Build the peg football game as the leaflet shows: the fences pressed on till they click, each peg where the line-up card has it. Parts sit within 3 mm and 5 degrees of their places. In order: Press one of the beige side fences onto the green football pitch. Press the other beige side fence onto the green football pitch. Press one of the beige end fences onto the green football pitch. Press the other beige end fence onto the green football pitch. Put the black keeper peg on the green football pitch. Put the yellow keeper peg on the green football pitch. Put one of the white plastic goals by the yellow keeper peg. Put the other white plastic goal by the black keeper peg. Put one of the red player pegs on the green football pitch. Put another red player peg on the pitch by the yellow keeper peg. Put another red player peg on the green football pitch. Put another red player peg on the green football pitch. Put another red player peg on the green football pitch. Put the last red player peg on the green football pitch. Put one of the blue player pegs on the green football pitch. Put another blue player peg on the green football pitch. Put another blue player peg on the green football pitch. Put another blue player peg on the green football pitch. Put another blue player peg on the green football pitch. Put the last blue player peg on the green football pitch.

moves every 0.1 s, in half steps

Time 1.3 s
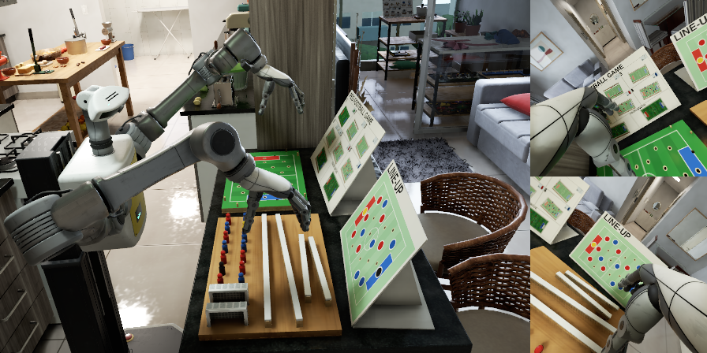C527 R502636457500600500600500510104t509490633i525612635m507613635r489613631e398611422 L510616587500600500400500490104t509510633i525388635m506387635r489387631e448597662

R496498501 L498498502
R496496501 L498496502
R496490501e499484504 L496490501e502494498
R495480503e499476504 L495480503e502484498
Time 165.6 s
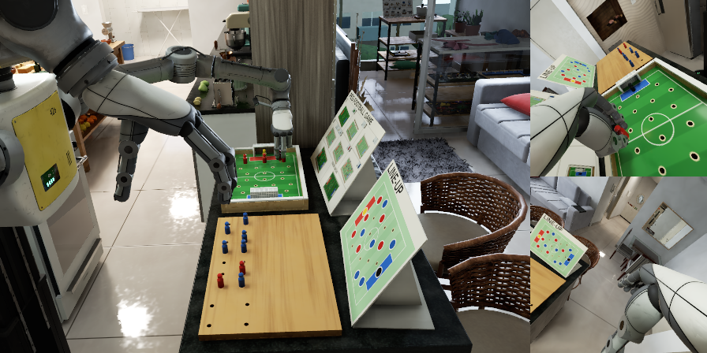C527 R472566371500600500600500499104t509490633i525612635m507613635r489613631e365541345 L509663608500600499491501600007t517462634i526438636m506440635r489454562e430586620

L503548515502498500500
L500532502
hold
L496500497
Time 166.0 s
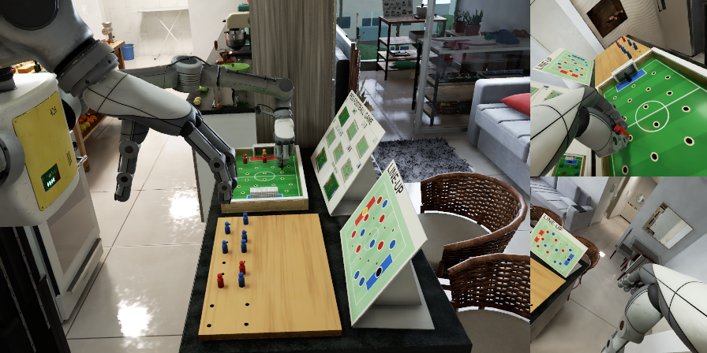C527 R472566371500600500600500499104t509490633i525612635m507613635r489613631e365542345 L510671611499600499490501600007t517462634i526438636m506440635r489454562e433591617

L496498499t500494498i499506497r500500499
hold
L500500500500500502500
L502500498494500507500t500493498m500500501
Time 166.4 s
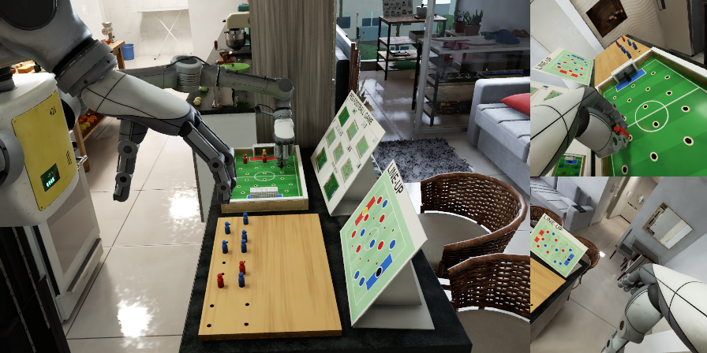C527 R472566371500600500600500499104t509490633i525612635m507613635r489613631e365541345 L510671611499600500490500600007t516462634i526438635m506440634r489454562e433592617

L501500496492500507500
L497502495497500504500
L496506499t500495499i498505499m500501499
L496512501t500496499i499504499m500500499r500500501
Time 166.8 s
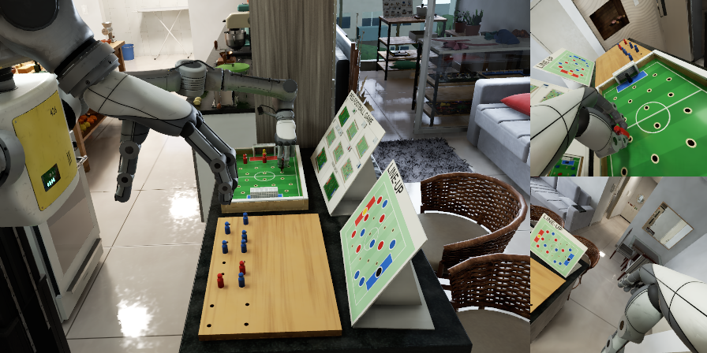C527 R472566371500600500600500499104t509490633i525612635m507613635r489613631e365541345 L511672610496600496490503599007t516462634i526438635m506440635r489454562e437594613

L494516499t500496499r500500502
L494520499t500495499
L496516499t500495499
hold
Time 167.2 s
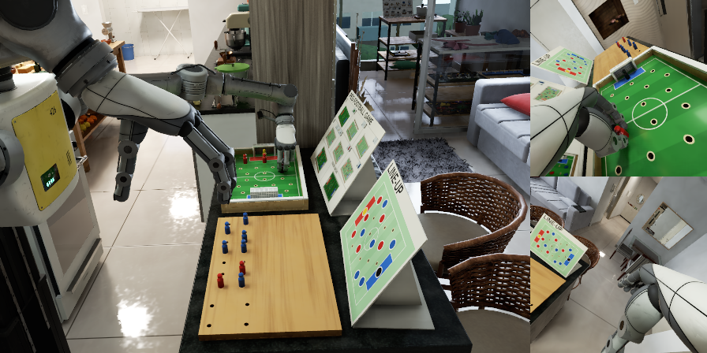C527 R472566371500600500600500499104t509490633i525612635m507613635r489613631e365541345 L511676610496600496490503599007t516462634i526438635m506439635r489454563e438597612

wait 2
Lt500497499i499502499
Lt500499500i500499500
Lt500501500m500499500
hold
Lt500501500i500499500m500498500
Lt500501500m500498500
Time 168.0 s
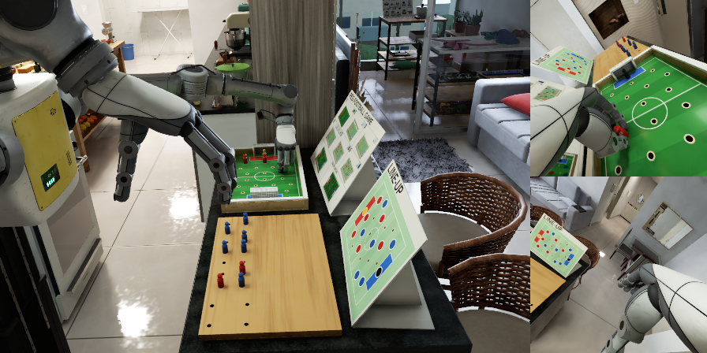C527 R472566371500600500600500499104t509490633i525612635m507613635r489613631e365541345 L511677610496600497490503599010t516464634i526437635m506438635r489454563e438597612

L496498499t499505500i500495500m500495500
Li500494500m500494500r500501504
Lr500501505
Lt500501500i499498500m500497501r500501505
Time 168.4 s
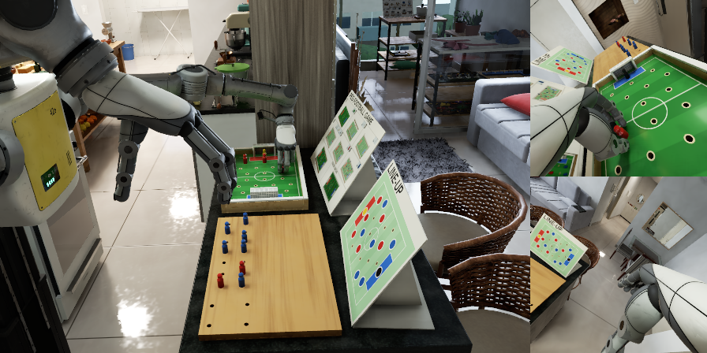C527 R472566371500600500600500499104t509490633i525612635m507613635r489613631e365541345 L511677610496600497490503599021t515469634i526431635m506432635r489455567e438597612

L496480499r500501504e507488497
L496450497e498468510
L492432480500504500500e485454521
L484430448500510500500e476448528
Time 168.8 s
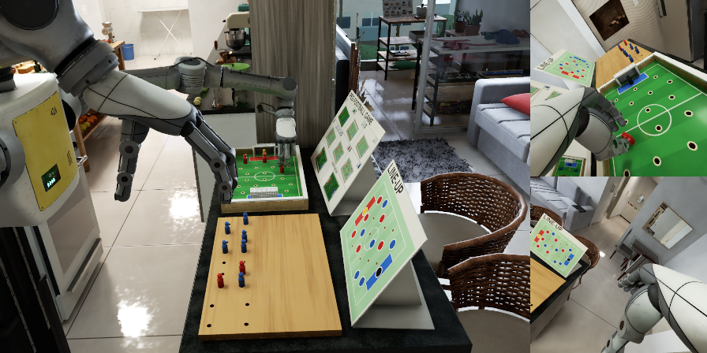C527 R472566371500600500600500499104t509490633i525612635m507613635r489613631e365541345 L510668608496600497492503600022t515469634i525430635m506430636r489456571e435590615

L478444422500514500500e481456523
L475462405500518500500e491468512
L475478397498518500500e500480502
L475490393498518500500e508488493
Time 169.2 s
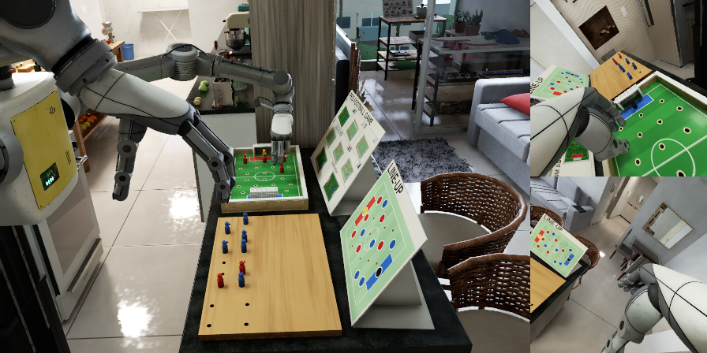C527 R472566371500600500600500499104t509490633i525612635m507613635r489613631e365541345 L506659589496600498504502600022t515469634i525430635m506430636r489456571e431581619

L475496395500520498500e513494488
L473496394498520498500e518494483
L473496394498520500500e526496475
L473498394498520500500e531500470
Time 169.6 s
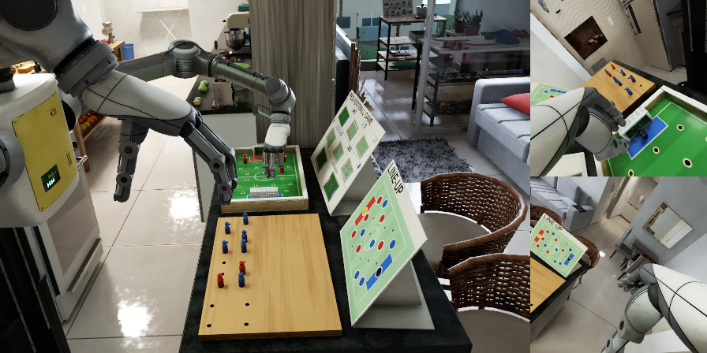C527 R472566371500600500600500499104t509490633i525612635m507613635r489613631e365541346 L501659565497600499519502598022t515469634i525430635m506430636r489456571e434579617

L473498394498520498500e531500468
L473500394500518498500e536506463
L475500395500518500500e536504456
L473498394498520500500e539504451
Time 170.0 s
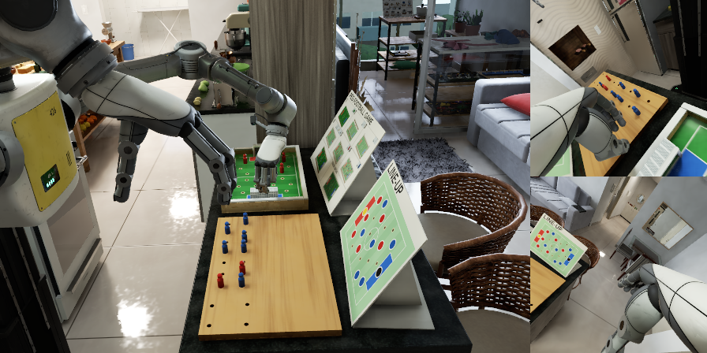C527 R472566370500600500600500499104t509490633i525612635m507613635r489613631e365541346 L496659542497600500533501594022t515469634i525430635m506430636r489456571e441579609

L473498396498520498500e539508449
L473498396498520498500e540510443
L473496394498518498500e542510437
L475498397498518498500e541506431
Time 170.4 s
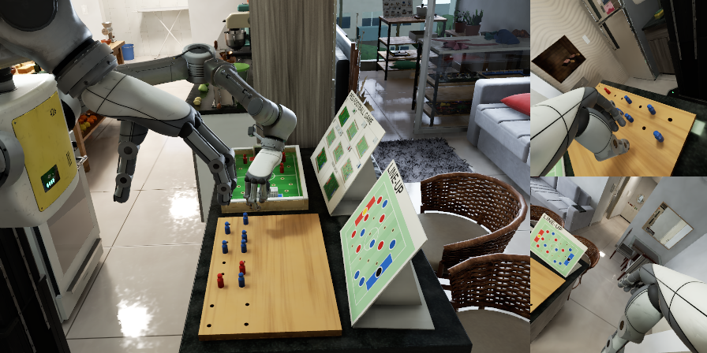C527 R472566370500600500600500499104t509490633i525612635m507613635r489613631e365541346 L491659518498600500547500588022t515469634i525430635m506430636r489456571e449580597

L475498397498520500500
L473498396500520500500
L473502396500518498500e534510415
L474504399498518498500e531510412
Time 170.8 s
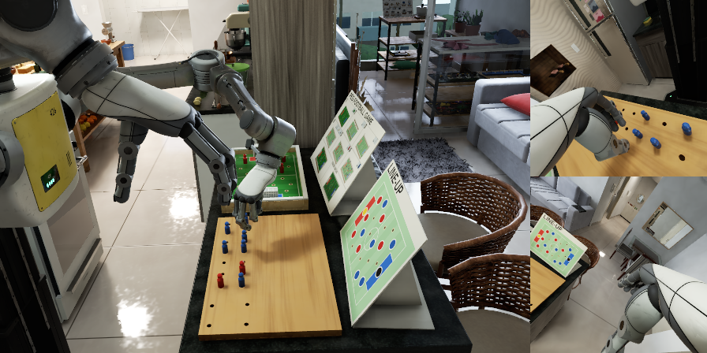C527 R472566370500600500600500499104t509490633i525612635m507613635r489613631e365541346 L485659494499600501560500580022t515469634i525430635m506430636r489456571e457581580

L474506407498518498500e525518419
L478512420498516498500e518522424
L482518439498512498500e513522439
L488524461498508498500e505522454
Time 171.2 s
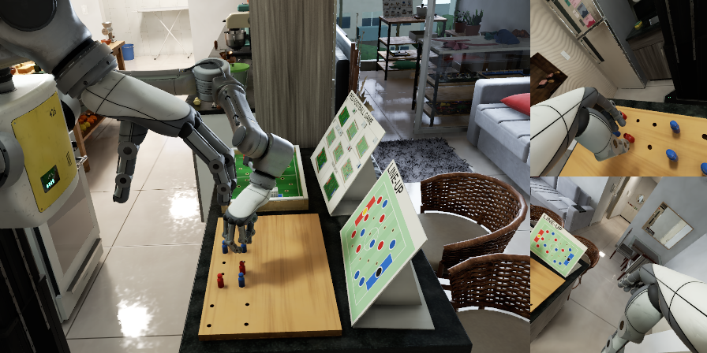C527 R472566370500600500600500499104t509490633i525612635m507613635r489613631e365541346 L481663476500600501569499573022t515469634i525430635m506430636r489456571e461584564

L492520480
hold
L496504501
hold
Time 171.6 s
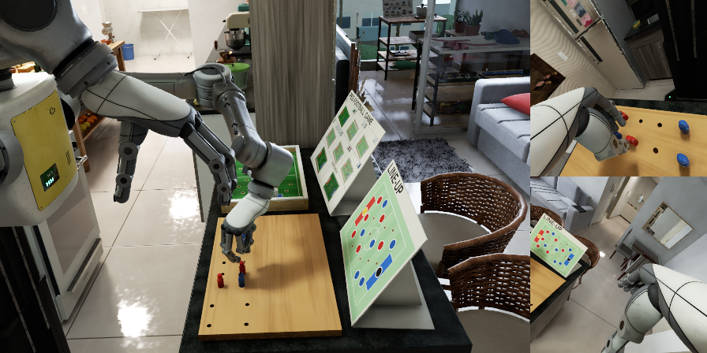C527 R472566370500600500600500499104t509490633i525612635m507613635r489613631e365541345 L481665473500600500570499572022t515469634i525430635m506430636r489456571e462586561

hold
L499516504
L502534502
L502540502
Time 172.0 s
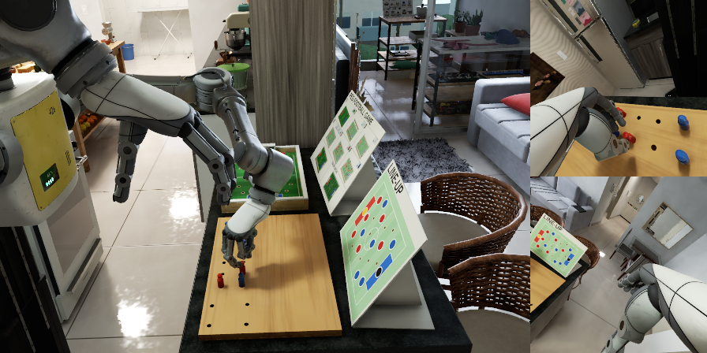C527 R472566370500600500600500499104t509490633i525612635m507613635r489613631e365541345 L481670473500600500570499571022t515469634i525430635m506430636r489456571e462589560

L499540504
L497530504498500500500e500520490
L495518503
L496506501500500500500
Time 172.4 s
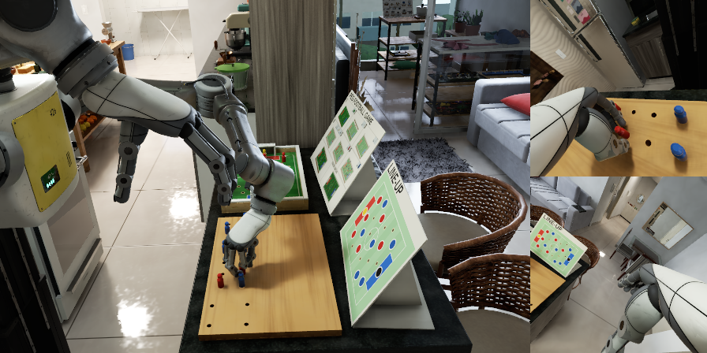C527 R472566370500600500600500499104t509490633i525612635m507613635r489613631e365541346 L481676473500600500570500571022t515469634i525430635m506430636r489456571e461594559

hold
hold
hold
Lt501496500i500503500m500504500
Lt501494500i500505500m500505500
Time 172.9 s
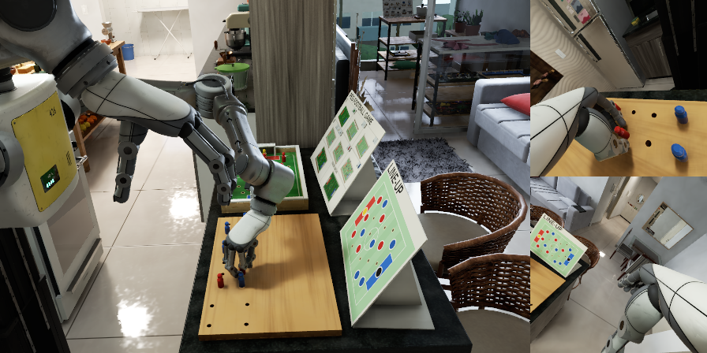C527 R472566370500600500600500499104t509490633i525612635m507613635r489613631e365541346 L481677473500600500570500571020t516468634i525431635m506431636r489456571e461594559

Li500505500m500506500
Lt501495500i500505500m500506500
Lt501496500i500505500m500506500
Lt500501500i500501500m500506500
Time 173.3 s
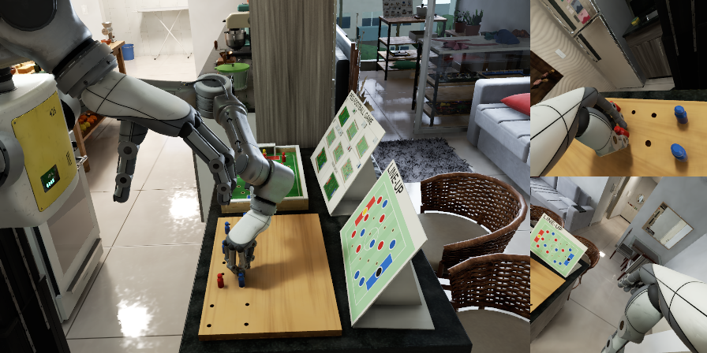C527 R472566370500600500600500499104t509490633i525612635m507613635r489613631e365541346 L481677473500600500570500571008t516463635i526437636m506439636r489456571e461594559

L497498504t500498499i500502499m500501499
Lt501493498i499504498m500501498
Lt501492498r500500497
hold
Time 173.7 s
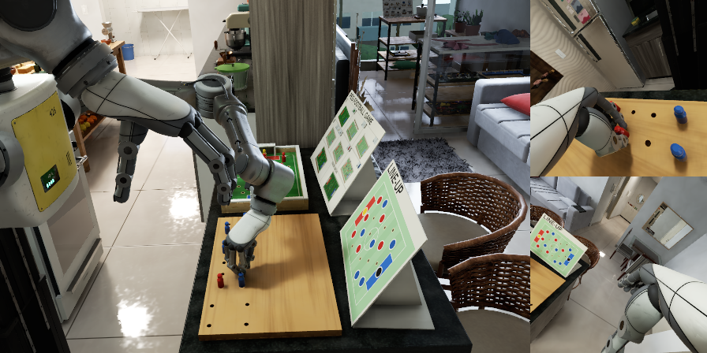C527 R472566370500600500600500499104t509490633i525612635m507613635r489613631e365541346 L481677473500600500570500571007t516462634i526437635m506441635r489456570e461594559

L498482502r500500497
L498454502m500502500r500500497
L497432516
L498422540i499505499r500499498e498448540
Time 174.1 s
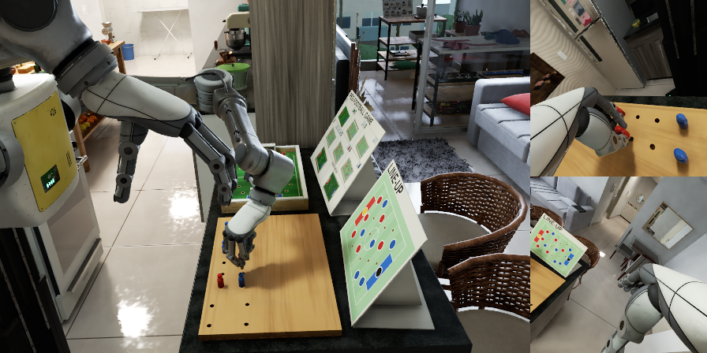C527 R472566370500600500600500499104t509490633i525612635m507613635r489613631e365541346 L481668474500600500570500571007t517462634i526437635m506441635r489456566e462589562

L498432567t500493498r500499498e492454558
L498452589t500493498e487472571
L497472602t500494499m500502499r500499498e480482576
L496486605t500494499e476488575
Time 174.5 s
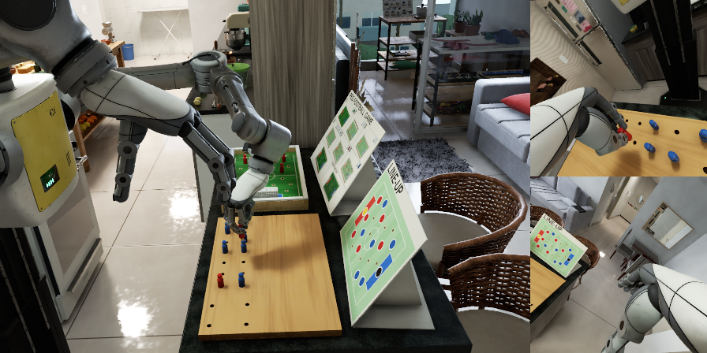C527 R472566370500600500600500499104t509490633i525612635m507613635r489613631e365541346 L481657491501600500570500572003t517459634i525438636m506442635r489455564e458580578

L498494608t500494499i499505499m500502499r500499498e472496574
L498496608t500494498i499506498m500502499e469498571
L496498607e465496568
L496500607e467496561
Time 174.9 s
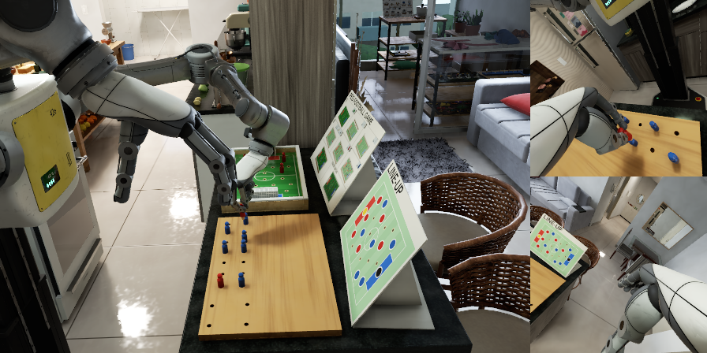C527 R472566370500600500600500499104t509490633i525612635m507613635r489613631e365541346 L481656514501600499570500572002t517459634i526438636m507443635r489454562e450578595

L498500608e463494558
L498500610e462496555
L496500609t500493498e460498553
L496500607e462496547
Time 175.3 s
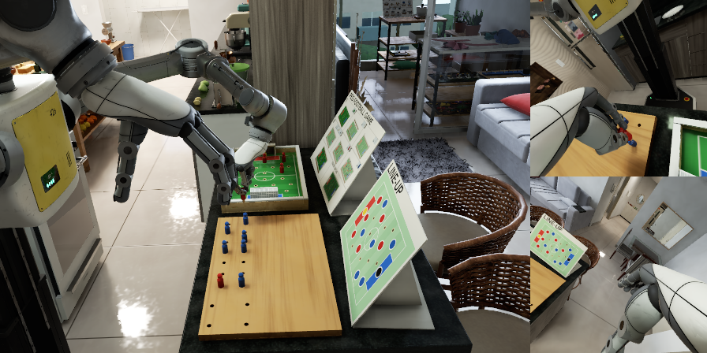C527 R472566370500600500600500499104t509490633i525612635m507613635r489613631e365541346 L480656538501600499570500572002t517459634i526439636m507443634r489454562e441577609

L498500608e462500543
L498500608e463502539
L498500608e466500534
L498500608e470496528
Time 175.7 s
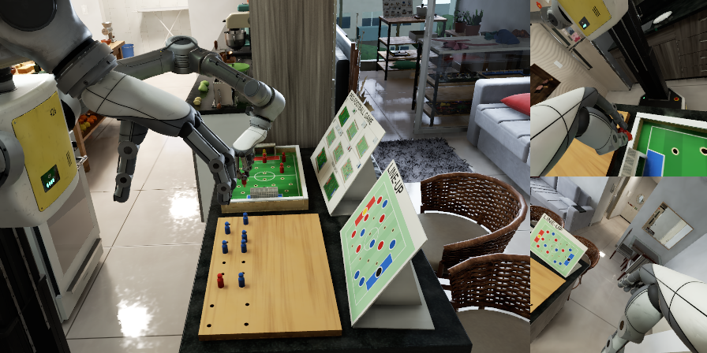C527 R472566370500600500600500499104t509490633i525612635m507613635r489613631e365541346 L480656561500600499570500571002t517459634i526438636m507443634r489454562e431576619

L498500608e470498526
L496500605e473500523
L496502605e478500518
L498504606
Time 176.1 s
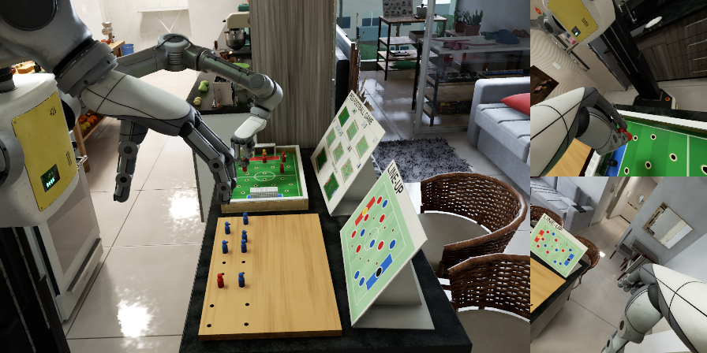C527 R472566371500600500600500499104t509490633i525612635m507613635r489613631e365541346 L480656584500600499570500572002t517459634i526438636m507443634r489454562e424575625

L497512604
L497522602
L498534587
L498546561t500493498e511526494
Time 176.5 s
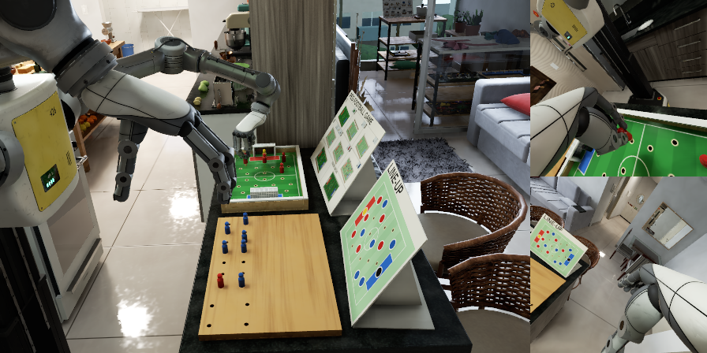C527 R472566371500600500600500499104t509490633i525612635m507613635r489613631e365541346 L480661606500600499570501572002t517459634i526438636m507443634r489454562e421579628

L497550536t500493498m500501500e518526492
L499544514t500493498e514526491
L497532504t500493498e514518493
L496514499t500493498e507510495
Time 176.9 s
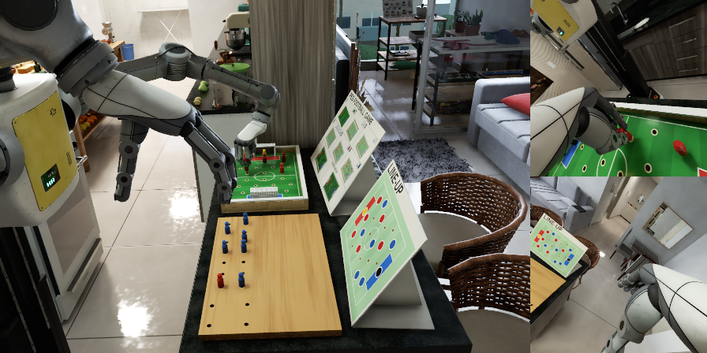C527 R472566371500600500600500499104t509490633i525612635m507613635r489613631e365541346 L480671610500600500570501571002t517459634i526438636m507443635r489454562e423583626

Lt500494498
Lt500494498
Lt500493498
L500498500t500493498
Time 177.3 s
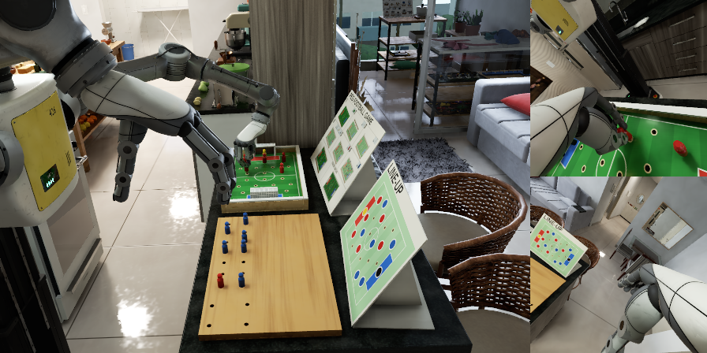C527 R472566371500600500600500499104t509490633i525612635m507613635r489613631e365541346 L479671610500600500570500571002t517459634i526439635m507443635r489454562e423583626

L498494500t500493498
L498490500498500500500t500493498
L500488500494500501500t500494498
L498492498492500500500t500494498
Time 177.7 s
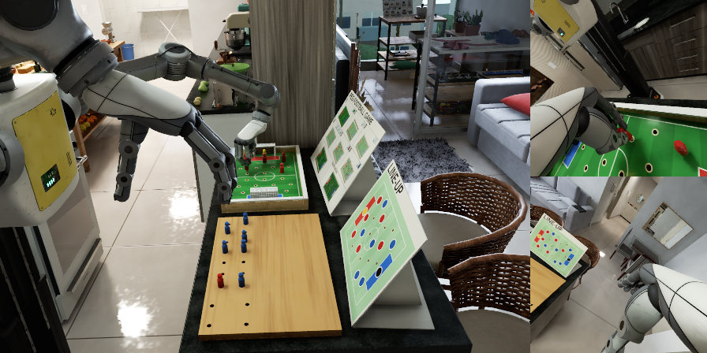C527 R472566371500600500600500499104t509490633i525612635m507613635r489613631e365541346 L480669610500600498570502571002t517459634i526438635m507443635r489454562e422583626

L498496500t500493498
Lt500493498
Lt500493498
Lt500493498
Lt499494498
Lt499494498
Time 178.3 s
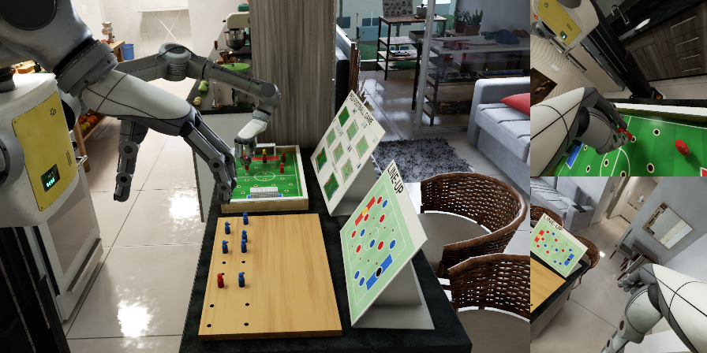C527 R472566371500600500600500499104t509490633i525612635m507613635r489613631e365541346 L480669610500600496570503571002t517459634i526438635m507443635r489454562e423583626

L496498497t499493498
Lt499493498
Lt499493498
Lt499493498
L496500499t499493498
Lt499493498
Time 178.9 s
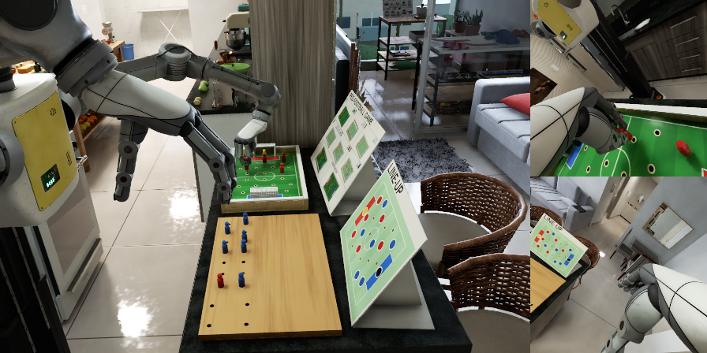C527 R472566371500600500600500499104t509490633i525612635m507613635r489613631e365541346 L480669610500600496570503571002t517459634i526438636m507443635r489454562e422583626

Lt499493498
L498500502t499493498
L498508502t499493498
L498514500t499493498
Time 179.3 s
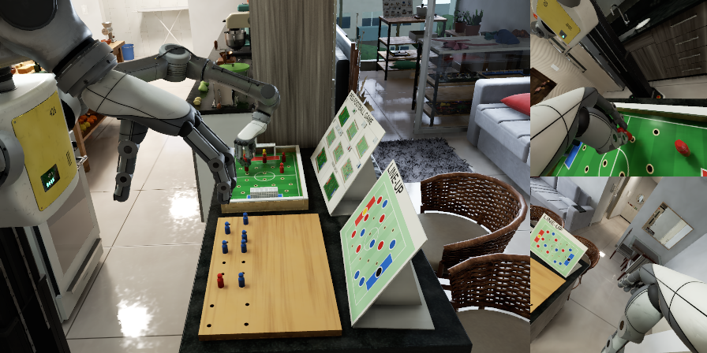C527 R472566371500600500600500499104t509490633i525612635m507613635r489613631e365541346 L480670610500600496570503571002t517459634i526438636m507443635r489454562e423584626

L498518500t499493498
L498518500t499493498
L498512500t499493498
Lt499493498
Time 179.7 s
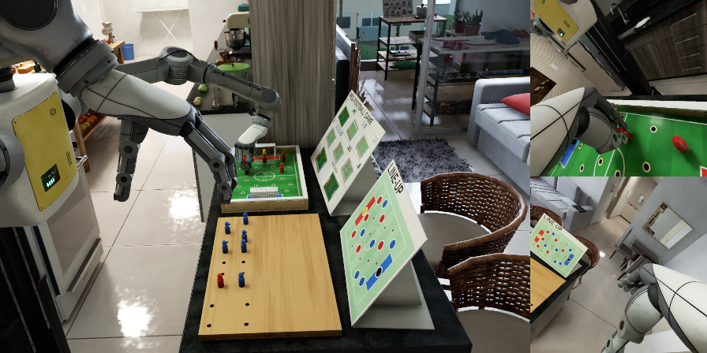C527 R472566371500600500600500499104t509490633i525612635m507613635r489613631e365541346 L480673610500600496570503571002t517459634i526438635m507443635r489454562e423586626

Lt499493498i499505499
Lt499493498
Lt499495498i499504499
Lt500498499i500501499
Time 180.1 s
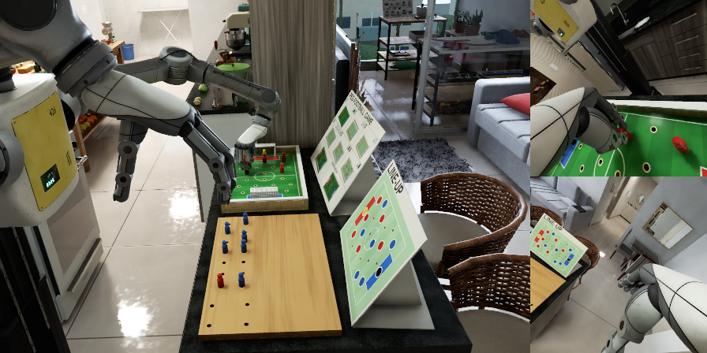C527 R472566371500600500600500499104t509490633i525612635m507613635r489613631e365541346 L480673610500600496570503571002t517459634i526439636m507443635r489454562e423586626

Lt500501500i500499500m500499500
Li500499500
Lt500501500i500499500m500498500
Lt500501500i500499500m500498500
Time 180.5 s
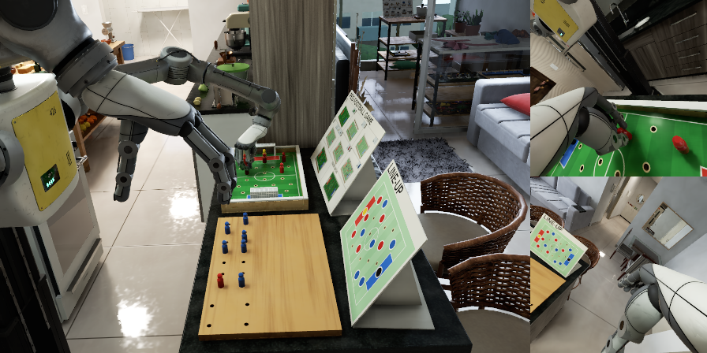C527 R472566371500600500600500499104t509490633i525612635m507613635r489613631e365541346 L480674610500600496570503571005t517461634i526437636m507442635r489454562e423586626

Lt500503500i500496500m500496500
Lt499507500i500492500m500491501r500501503
Lt499509500i500492500m500490501r500501505
Lt499505500i500497500r500502507
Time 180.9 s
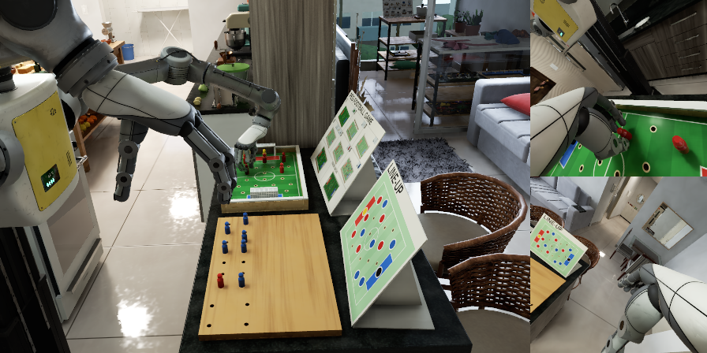C527 R472566371500600500600500499104t509490633i525612635m507613635r489613631e365541346 L480674610500600496570503571022t515469634i526429636m507432636r489455566e423586626

Lr500501505
Lr500501504
L498494500i500501500
L498468500
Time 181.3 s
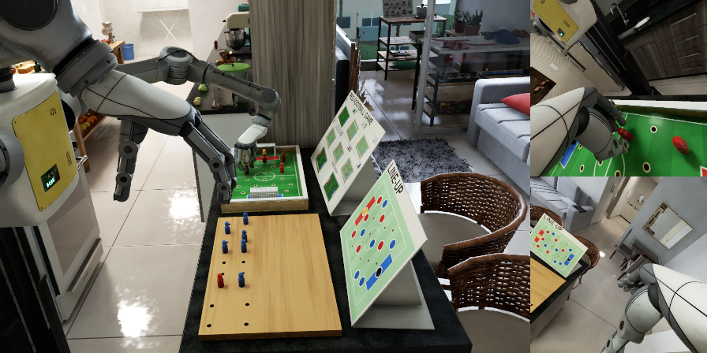C527 R472566371500600500600500499104t509490633i525612635m507613635r489613631e365541346 L480673610500600496570503571023t515469634i526430636m507430636r489457571e423586626

L497440493e495466503
L493430466500496500500
L491436435500492500500
L490454412500488502500
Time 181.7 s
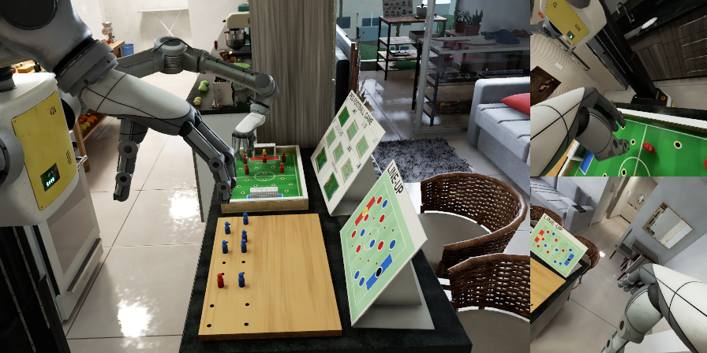C527 R472566371500600500600500499104t509490633i525612635m507613635r489613631e365541345 L479659600500600496567502574023t515469634i526430636m507430636r489457571e420578628

L491474398500486502500e503480495
L490488394500486500500
L490494394500486500500
L488498393498484500500
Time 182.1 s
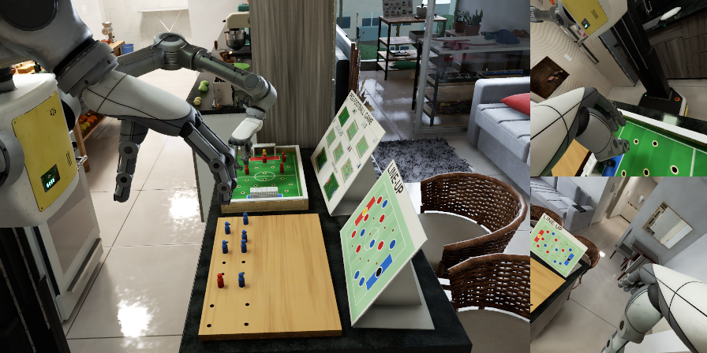C527 R472566370500600500600500499104t509490633i525612635m507613635r489613631e365541346 L477657577500600498559502581023t515469634i526430636m507430636r489457571e421574627

L488500393498484500500e522498484
L488500393498486500500e527496479
L488502391498486500500e532502476
L490502394498484500500e534508474
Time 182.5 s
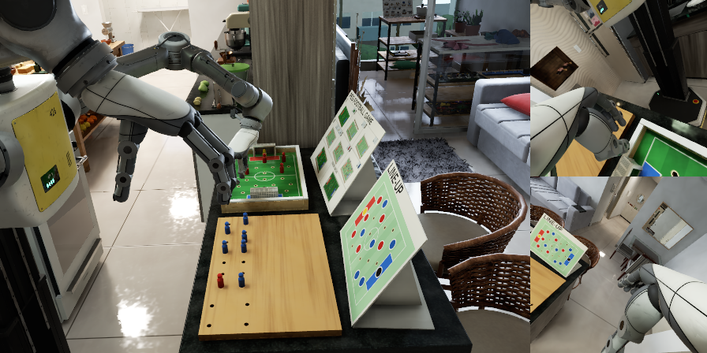C527 R472566370500600500600500499104t509490633i525612635m507613635r489613631e365541346 L475657554500600498549501587023t515469634i526430636m507430636r489457571e426574623

L490502394498484500500e539504467
L488502393498486500500
L488500393500486500500
L488500393498486500500e547500453
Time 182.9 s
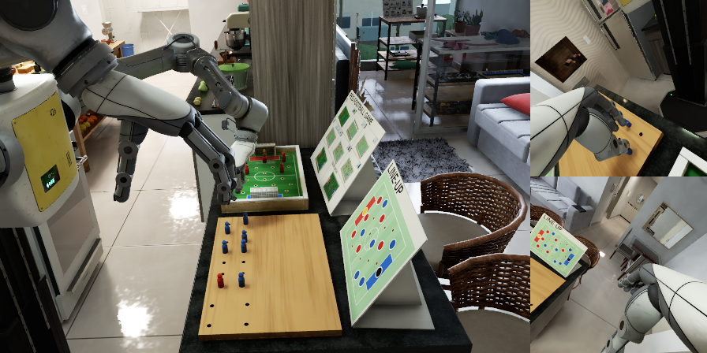C527 R472566370500600500600500499104t509490633i525612635m507613635r489613631e365541346 L473658530500600499539501592023t515469634i526430636m507430636r489457571e434574616

L488502393498484500500
L490500392498484498500
L488502393498486498500e548492435
L488502393498486500500
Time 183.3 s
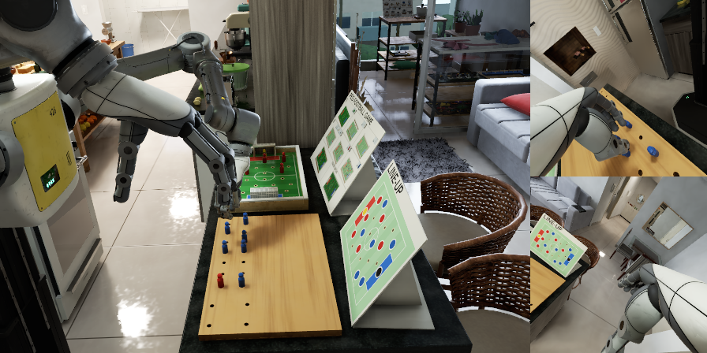C527 R472566370500600500600500499104t509490633i525612635m507613635r489613631e365541346 L472658507500600499529501596023t515469634i526430636m507430636r489457571e444572603

L488500393500486500500
L488500393500484498500
L490502394498484498500e542484409
L487506395498486500500e536484407
